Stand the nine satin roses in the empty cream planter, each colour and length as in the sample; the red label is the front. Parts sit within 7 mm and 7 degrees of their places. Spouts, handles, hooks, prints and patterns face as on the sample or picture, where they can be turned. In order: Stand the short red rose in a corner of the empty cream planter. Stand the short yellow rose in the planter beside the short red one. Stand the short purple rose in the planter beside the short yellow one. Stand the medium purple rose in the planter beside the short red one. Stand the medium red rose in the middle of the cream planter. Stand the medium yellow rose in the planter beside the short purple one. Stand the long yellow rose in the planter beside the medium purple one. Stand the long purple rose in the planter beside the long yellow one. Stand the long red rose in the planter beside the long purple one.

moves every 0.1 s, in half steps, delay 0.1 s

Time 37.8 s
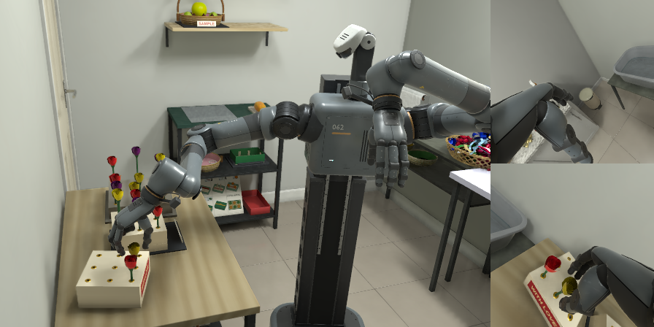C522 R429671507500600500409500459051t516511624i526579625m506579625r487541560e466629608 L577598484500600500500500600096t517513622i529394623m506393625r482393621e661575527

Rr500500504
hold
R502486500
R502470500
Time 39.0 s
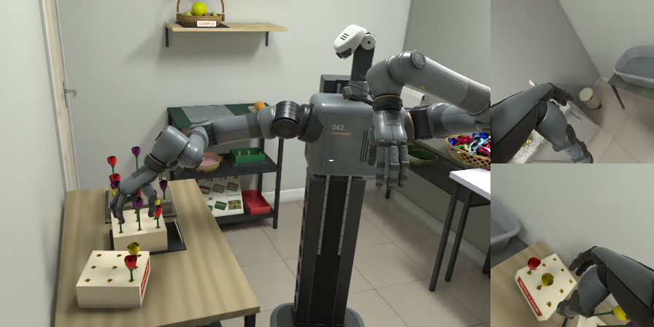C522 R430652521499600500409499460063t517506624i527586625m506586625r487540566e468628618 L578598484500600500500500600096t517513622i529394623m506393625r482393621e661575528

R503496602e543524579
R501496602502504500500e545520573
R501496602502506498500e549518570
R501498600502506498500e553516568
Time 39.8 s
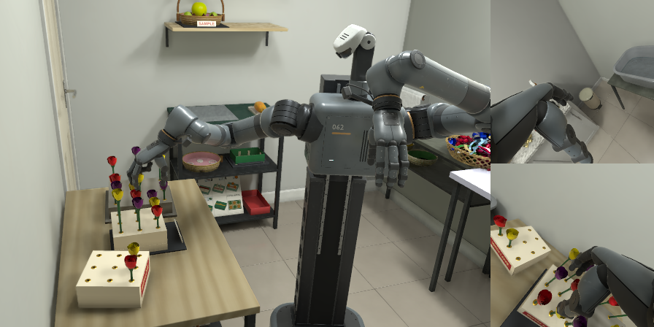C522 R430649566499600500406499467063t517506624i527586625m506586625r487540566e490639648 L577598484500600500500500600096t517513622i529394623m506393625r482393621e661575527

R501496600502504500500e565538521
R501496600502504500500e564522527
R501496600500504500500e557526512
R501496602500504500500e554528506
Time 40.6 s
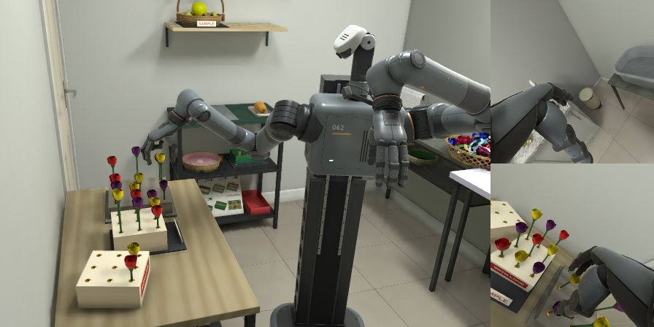C522 R431648610500600500404500473063t517506624i527586625m506586625r487540566e517650656 L577598484500600500500500600096t517513622i529394623m506393625r482393621e661575528

R500512530e517516489
hold
hold
hold
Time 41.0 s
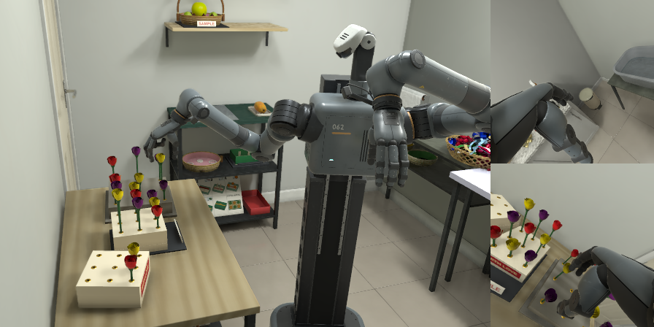C522 R431650618500600500404500473063t517506624i527586625m506586625r487540566e521652656 L577598484500600500500500600096t517513622i529394623m506393625r482393621e661575527

R498526498t500502500i500499500m500498500
R498556496t500505500i500496500m500495500
R498576496t500505500
R498580496t500505500i500496500m500495500
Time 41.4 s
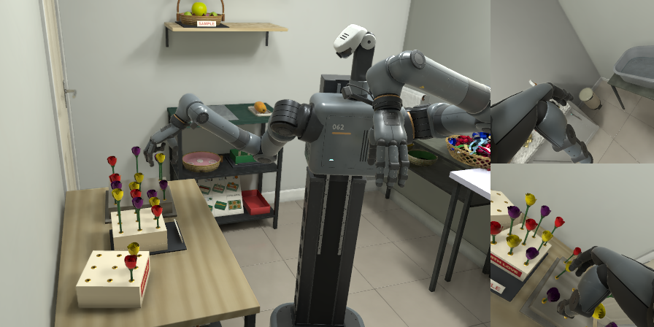C522 R431656617500600500404500473060t517508624i527585625m506584625r487540566e523655654 L578598484500600500500500600096t517513622i529394623m506393625r482393621e662575527

R500572498t500504500i500495500m500495500
R500558500t500504500i500495500m500494500
R500542502t500504500i500495500m500494500
R500528500t500504500i499495500m500494500
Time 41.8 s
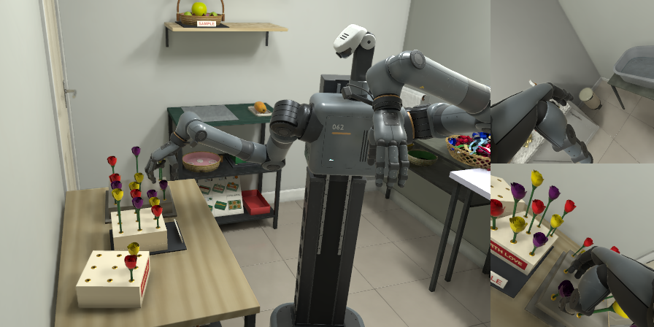C522 R431671617500600500404500473048t517514624i526579625m506578625r487540566e530659651 L578598484500600500500500600096t517513622i529394623m506393625r482393621e662575527

R500512500t500504500i499494500m500494500
Rt500504500i499494500m500494500
Rt500504500i499494500m500494500
Rt500504500i499494500m500494500
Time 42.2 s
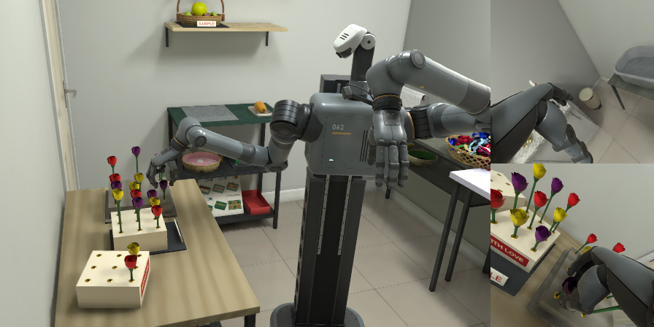C522 R431675617500600500404500473036t517518624i526572625m506570625r487540566e532660650 L577598484500600500500500600096t517513622i529394623m506393625r482393621e662575527

Rt500505500i499494500m500494500
Rt499500500i499494500m500499500
Ri499494500m500500499
Rt500504499i500498499m500496498
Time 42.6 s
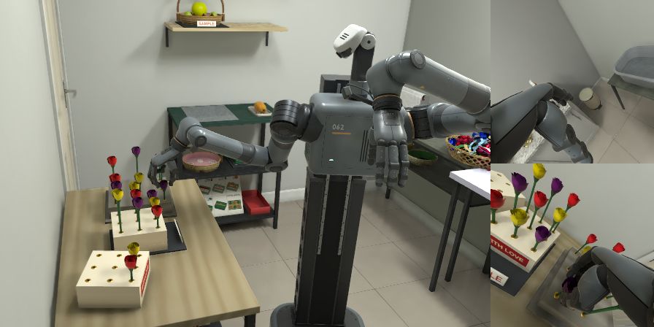C522 R431675617500600500404500473030t517520624i525565625m506566626r487540566e532660650 L578598484500600500500500600096t517513622i529394623m506393625r482393621e662575527

Rt501510499i500498499m500494499r500500499
Rt501512499i500498499m500494499r500500497
R500496500t501511498i500497499
R500476500i500496499r500500497
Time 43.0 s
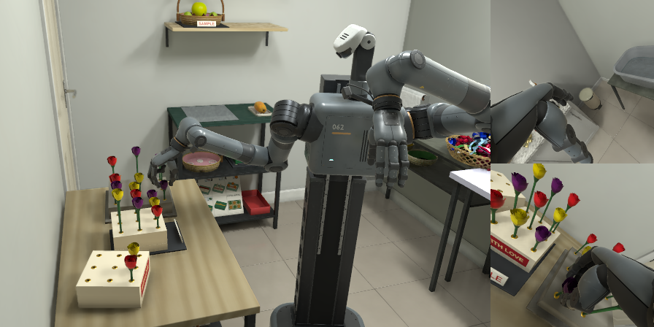C522 R431675617500600500404500473028t517520624i525564625m506566626r487540565e532660650 L577598484500600500500500600096t517513622i529394623m506393625r482393621e662575527

R500448500m500494498r500500497
R500420500
R502402498t501509499r500500497
R502394498
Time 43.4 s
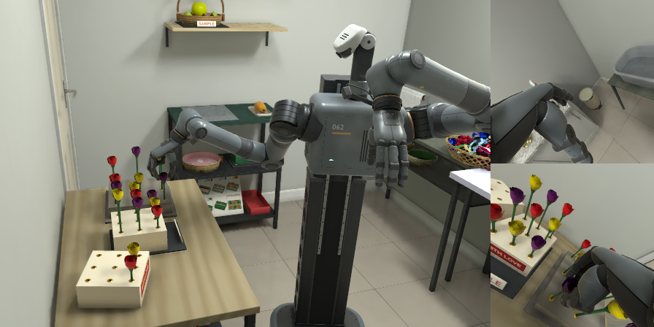C522 R430664617500600500404500473028t517520624i525564625m506566626r487540561e527657652 L577598484500600500500500600096t517513622i529394623m506393625r482393621e661575527

R502394494r500501497
R505404482
R508422466
R514446439r500501499
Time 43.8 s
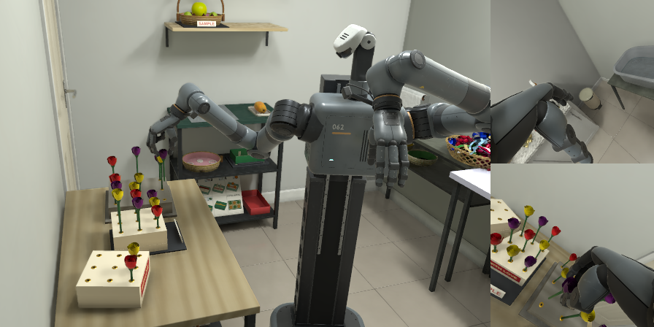C522 R431642615499600500404500473028t517520624i525564625m506566626r487541558e515649657 L577598484500600500500500600096t517513622i529394623m506393625r482393621e661575527

R520468413500498500500
R521486399500496500500
R519496395500496498500t501511498r500501499
R515500395500494498500t501512498i500495499m500493498
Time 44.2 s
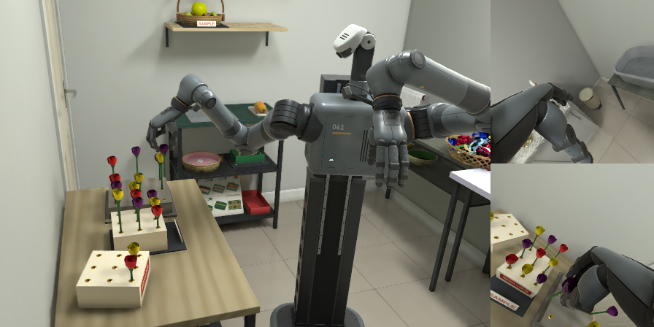C522 R435634598499600500404500471028t517520624i525564625m506566626r487542557e504645654 L578598484500600499500501600096t517513622i529394623m506393625r482393621e662575527

R509500394498494500500t501513497m500493497
R505500396498494500500
R501502396500492500500
R495502393500492500500e437468453
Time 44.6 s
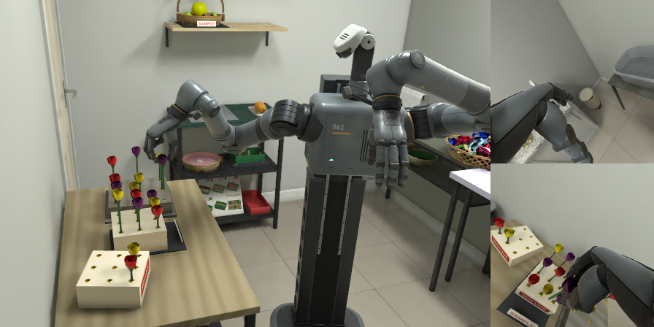C522 R437634575500600500405500467028t517521624i525564625m506566625r486543556e490642646 L577598484500600499500501600096t517513622i529394623m506393625r482393621e662575527

R491500393498494502500
R487500397498494502500
R481500396498494500500
R475502396498494500500
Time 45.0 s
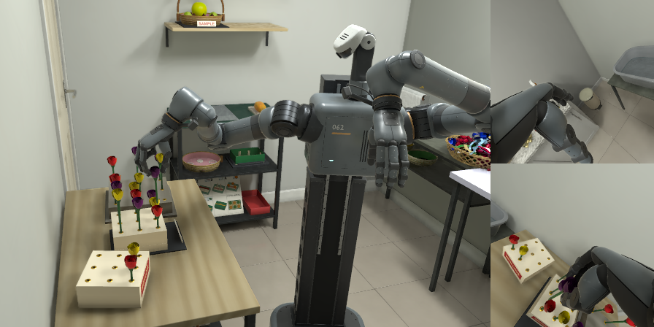C522 R435634551500600500407500463028t517521623i525564625m506566625r486543556e477635634 L577598484500600499500501600096t517513622i529394623m506393625r482393621e661575528

R473506400e460460437
R472516410e468458444
R473530424498498502500
R482554449
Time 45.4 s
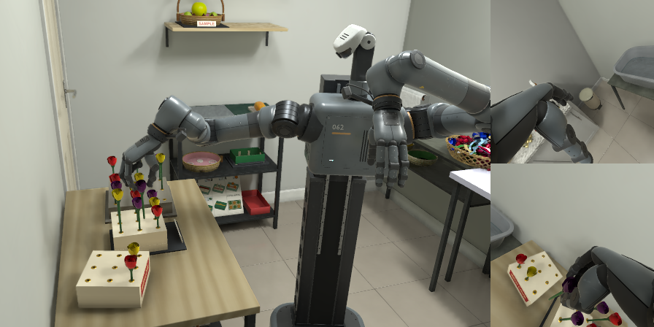C522 R429636529500600501408501460028t517521623i525564625m506566625r486543556e468626620 L577598484500600499500501600096t517513622i529394623m506393625r482393621e662575528

R490572475
R495572492
R498558500t500510499m500494498
R500534502500500500500t500509499i500496499
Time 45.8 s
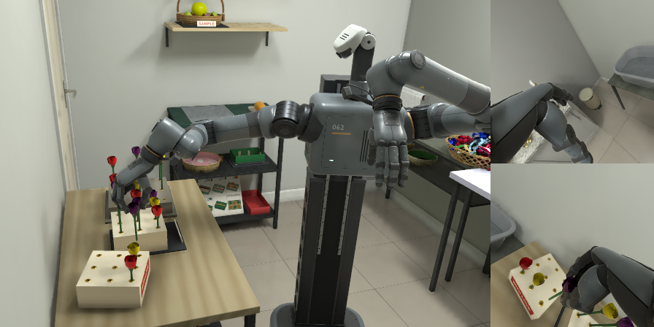C522 R427648522500600500409500459028t517521623i525564625m506566625r486543556e467627617 L578598484500600500500500600096t517513622i529394623m506393625r482393621e662575528

hold
Rm500495498
hold
hold
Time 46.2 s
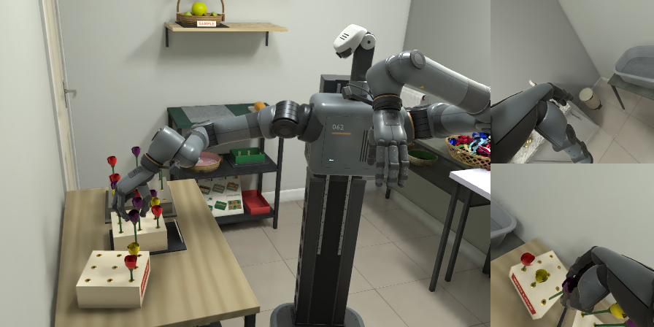C522 R427654522500600500409500459028t517520624i525564625m506566625r486543556e468628618 L577598484500600500500500600096t517513622i529394623m506393625r482393621e661575527

R502504500
R504508500
R506510498e500496504
R506508498
R506508498
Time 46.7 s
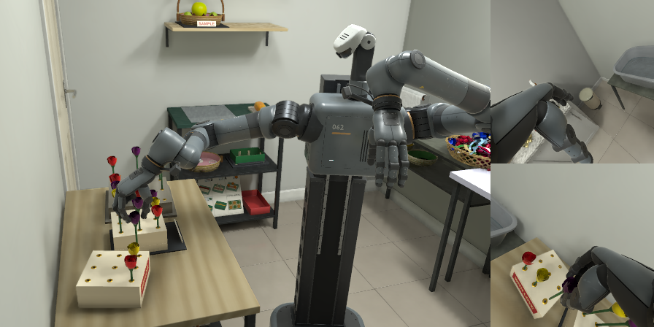C522 R427656522500600500409500459028t517520624i525564625m506566625r486543556e468628619 L577598484500600500500500600096t517513622i529394623m506393625r482393621e661575527

R504510500
R502512500
R502512500
R500510500
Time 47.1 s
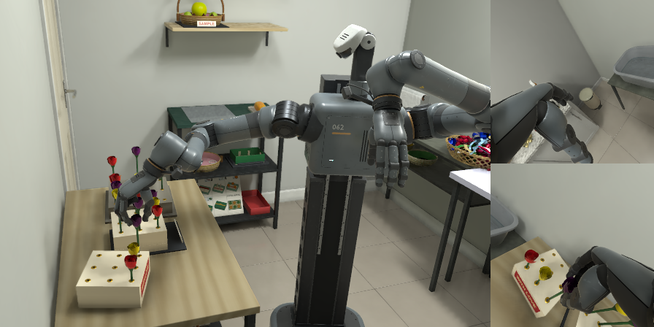C522 R428657522500600500409500459028t517520624i525564625m506566625r486543556e468628619 L577598484500600500500500600096t517513622i529394623m506393625r482393621e661575527

R500510500
R500510500
R500510500
R500512500
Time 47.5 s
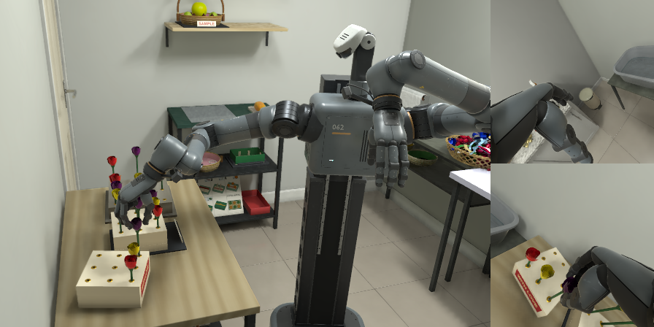C522 R428660522500600500409500459028t517520624i525564625m506566625r486543556e469629619 L577598484500600500500500600096t517513622i529394623m506393625r482393621e661575527

R500512500
R500510500
R502510500
R502510502
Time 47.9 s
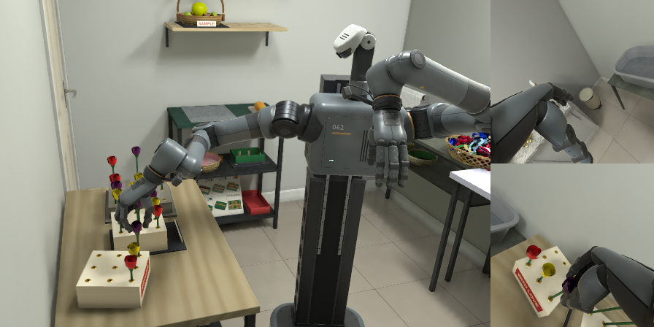C522 R428663521500600500409500459028t517520624i525564625m506566625r486543556e469630620 L577598484500600500500500600096t517513622i529394623m506393625r482393621e661575527

R500510502
R500512500
R500512500
R500510500
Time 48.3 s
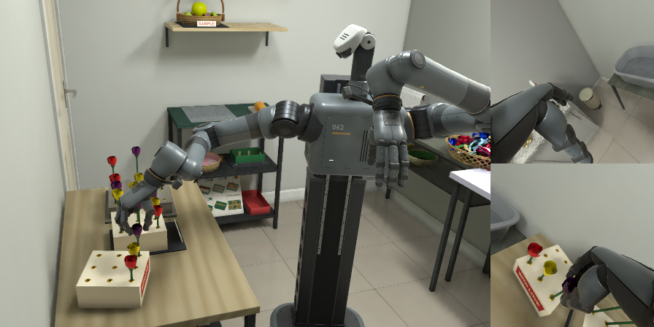C522 R428665522500600500409500459028t517520624i525564625m506566625r486543556e469631620 L577598484500600500500500600096t517513622i529394623m506393625r482393621e661575527

R500510500
R500510500
R500512500
R500512500
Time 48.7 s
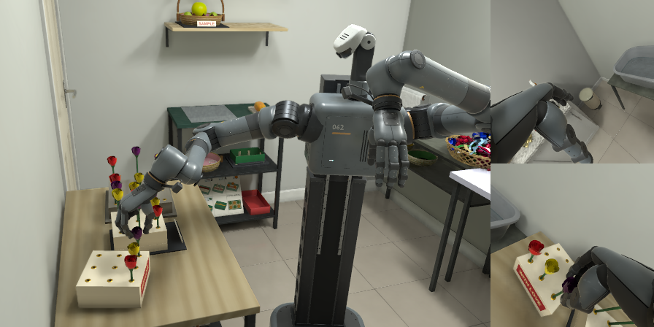C522 R428667522500600500409500459028t517520624i525564625m506566625r486543556e470631620 L577598484500600500500500600096t517513622i529394623m506393625r482393621e661575527

R500510500
R500510500
R500510502
hold
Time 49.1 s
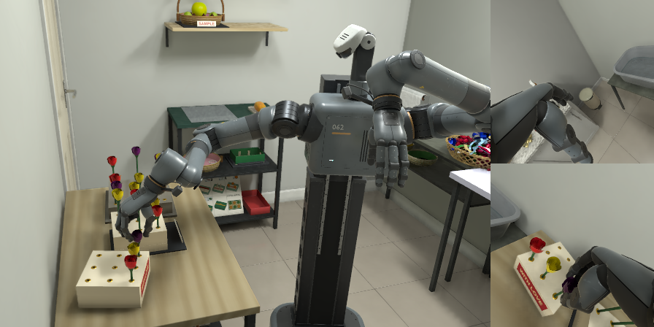C522 R428670521500600500409500459028t517520624i525564625m506566625r486543556e470632620 L577598484500600500500500600096t517513622i529394623m506393625r482393621e661575527

hold
Rm500496499
Rt500504499i500498499m500498499
Rt500499500i500501500m500500499
Rm500501500
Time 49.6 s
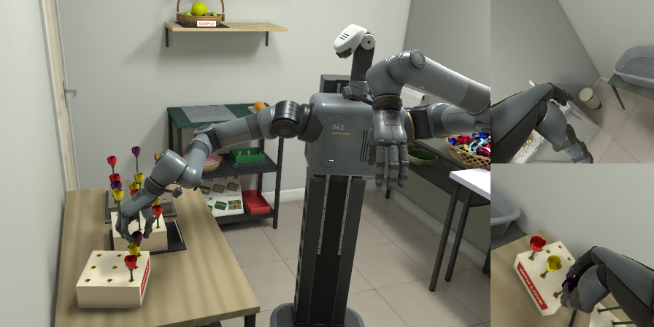C522 R428671522500600500409500459028t517520624i525564625m506566625r486543556e470632620 L577598484500600500500500600096t517513622i529394623m506393625r482393621e661575527

Rt500499500i500502500m500502500
Rt500498500i500502500m500502500
Rt500497500i500504500m500503500
Rt500493500i501512500m500510500r500498504
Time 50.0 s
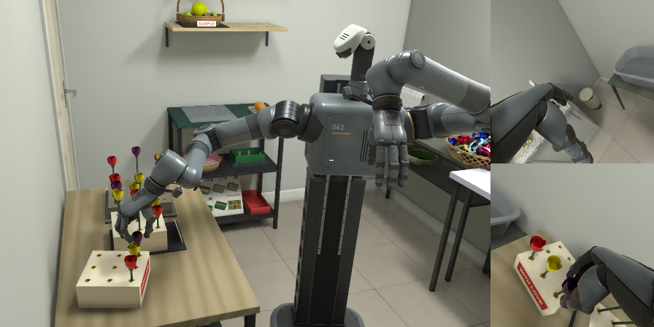C522 R428671522500600500409500459033t517518624i525567625m506568625r486543556e470632620 L577598484500600500500500600096t517513622i529394623m506393625r482393621e661575527

Rt500489500i502516500m500515500r500497506
Rt500492500r500498507
Rt500497500r500500506
Rt500501500r500500504
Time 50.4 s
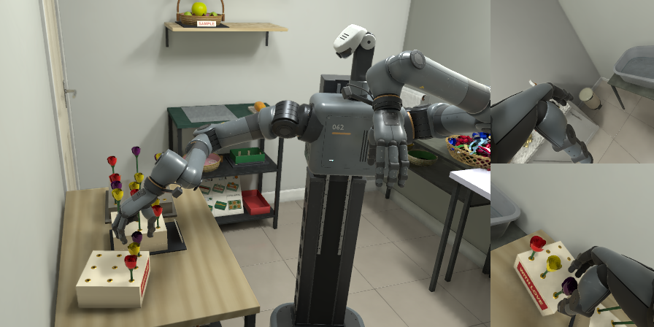C522 R428671522500600500409500459058t517508624i527582625m506583625r487540563e470632620 L577598484500600500500500600096t517513622i529394623m506393625r482393621e661575527

hold
R500488500r500500501e496490500
R502472500r500500501
R502446500
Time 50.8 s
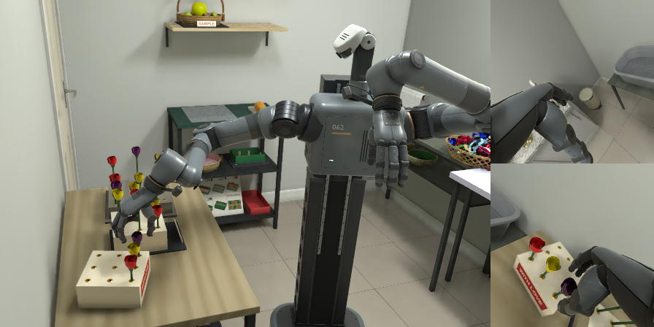C522 R428669522500600500409500459057t517510624i527583625m506584625r487540566e470632621 L577598484500600500500500600096t517513622i529394623m506393625r482393621e661575527

R500422500
R502410506
R501408516e492476499
R499426542
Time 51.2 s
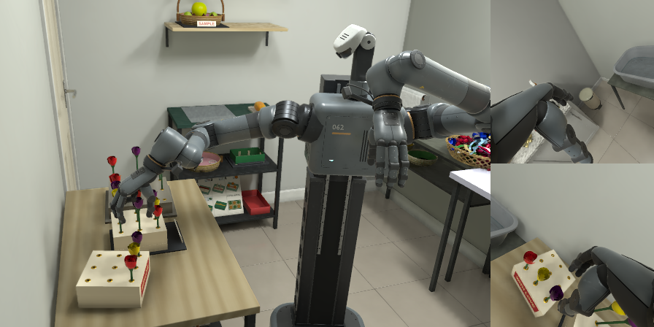C522 R428652523500600500409500459057t517510624i527583625m506584625r487540567e468629619 L577598484500600500500500600096t517513622i529394623m506393625r482393621e661575527

R497452570
R494476592
R493490604500502498500
R492498610e547526571
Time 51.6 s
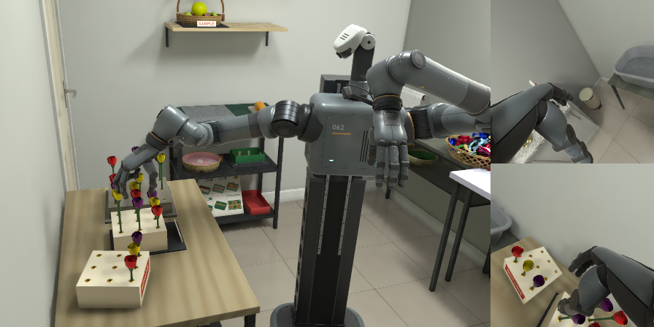C522 R427643539500600500409500459057t517510624i527583625m506584625r487540567e472630627 L578598484500600500500500600096t517513622i529394623m506393625r482393621e661575528

R492502610502504500500e551522572
R494504610e556522566
R495504608500504500500e560522560
R492504608500504500500e562518554
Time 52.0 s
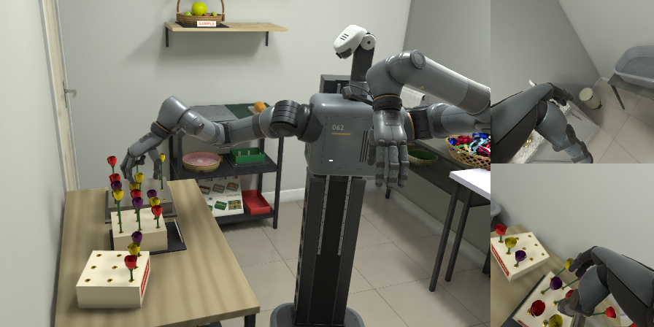C522 R426643563500600500408500462057t517510624i527583625m506584625r487540567e483636643 L577598484500600500500500600096t517513622i529394623m506393625r482393621e661575527

R492504608500506500500e562532534
R492504608502506498500e559540520
R492506608502504498500
R492506608500504500500
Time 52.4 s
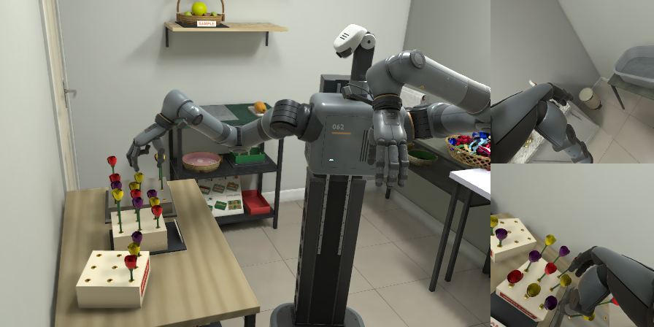C522 R425644584500600500406500465057t517510624i527583625m506584625r487540567e497643651 L577598484500600500500500600096t517513622i529394623m506393625r482393621e661575527

R492504608500506500500
R492502608502506500500e540524505
R492502608502504500500e534524500
R492506608500504500500
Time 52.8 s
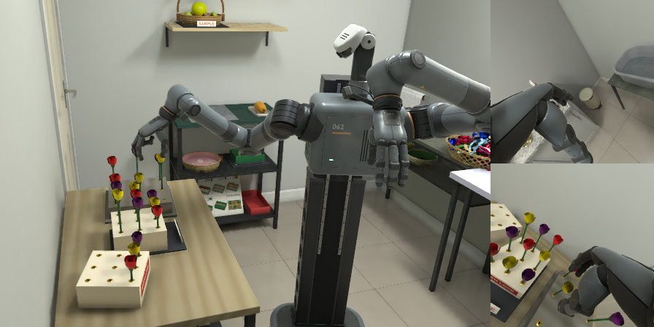C522 R423645611500600500405500469057t517510624i527583625m506584625r487540567e508647655 L578598484500600500500500600096t517513622i529394623m506393625r482393621e661575527

R492504608500504500500
R492504610500504500500
R492502610500504500500e514502505
R492504608e504506496
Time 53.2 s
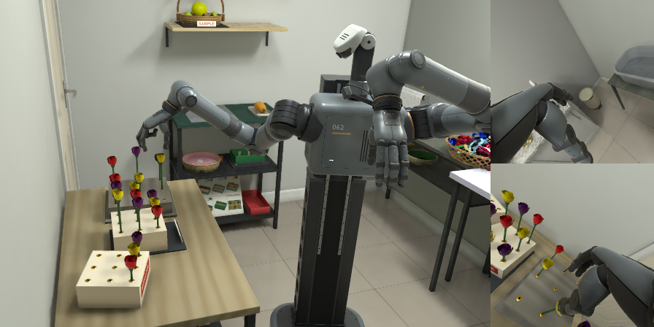C522 R421646635500600499404500471057t517510624i527583625m506584625r487540567e516647659 L578598484500600500500500600096t517513622i529394623m506393625r482393621e661575527

R493508604502502500500e504496504
R494512588
R497516566
R499512540500502500500
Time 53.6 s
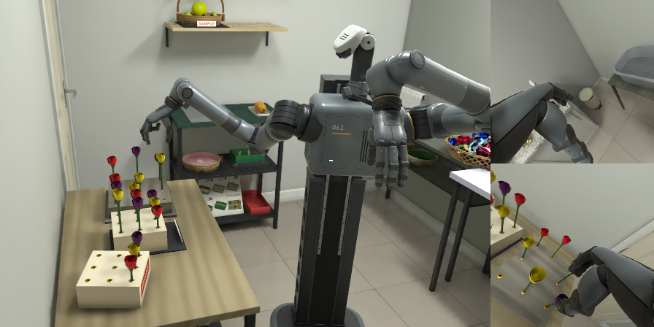C522 R420648656500600500404500472057t517510624i527583625m506584625r487540567e517647659 L577598484500600500500500600096t517513622i529394623m506393625r482393621e661575527

R499506514
hold
hold
R500500500
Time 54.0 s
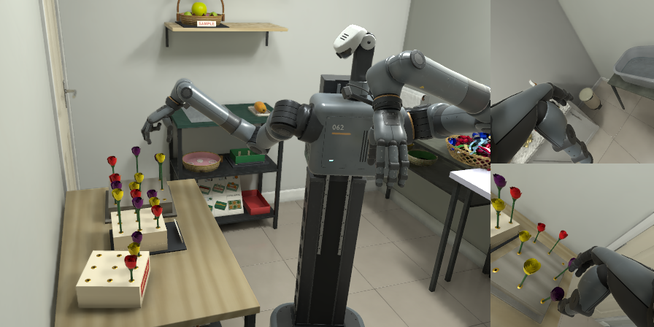C522 R420649659500600500404500473057t517510624i527583625m506584625r487540567e518646660 L577598484500600500500500600096t517513622i529394623m506393625r482393621e661575528

hold
R500506500t500503500i500497500m500496500
R498528500t500504500i500496500m500495500
R498552500t500504500i500496500m500494500
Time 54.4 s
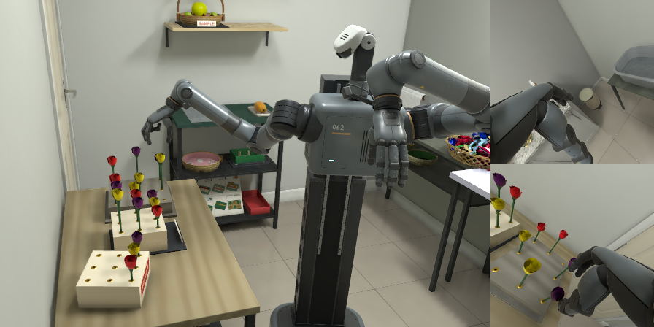C522 R420650659500600500404500473055t517511624i527582625m506582625r487540567e518646660 L578598484500600500500500600096t517513622i529394623m506393625r482393621e661575528

R500564500t500504500i500495500m500494500e512534475
R500560502t500504500i500495500m500494500e505544462
R500546500t500504500i499495500m500494500e502534470
R500532500t500504500i499494500m500494500
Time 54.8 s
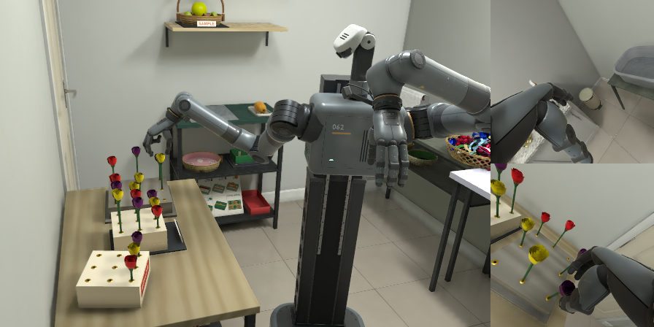C522 R420663659500600499404500473043t517516624i526576625m506574625r487540567e520653655 L577598484500600499500501600096t517513622i529394623m506393625r482393621e661575527

R500514500t500504500i499494500m500494500
Rt500505500i499494500m500494500
Rt500505500i499494500m500494500
R500500500t500505500i499494500m500498500
